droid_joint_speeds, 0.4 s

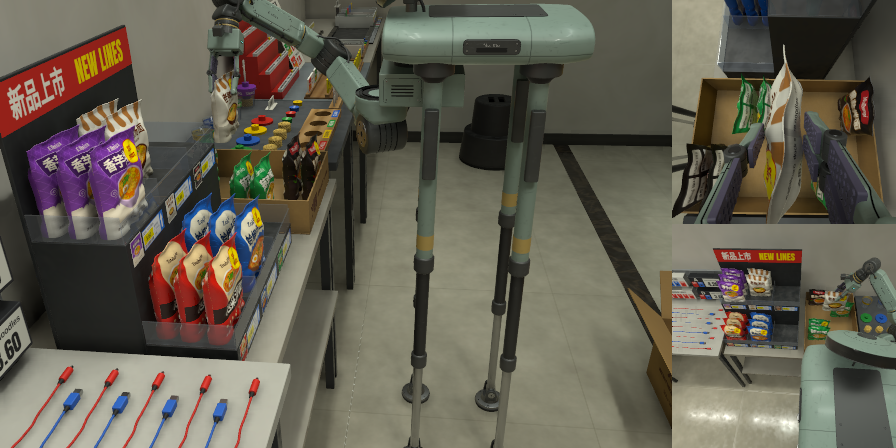R joints 65 107 -54 95 -45 100 -41, 637 1 1132, 0 49 -87, 100 1 1, 41. Torso joints 601. Base. Camera 122 1597 1568, 13 -88 -46, -99 -13 -3

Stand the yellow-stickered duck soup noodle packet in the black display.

[-0.38, 0.38, 0.06, -0.32, 0.13, -0.01, 0.27, 0.68, 0.000, 0.000, 0.000, 0.000]
